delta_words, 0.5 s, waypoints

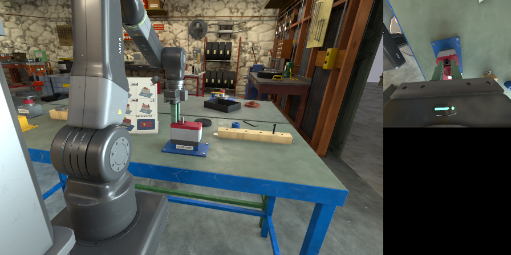R -58 238 722, 0 100 0, 30 0 95, 18. Base. Camera 367, 1 36 93, 100 -2 0

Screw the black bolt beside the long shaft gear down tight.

R right 0 ccw 64 B500500500
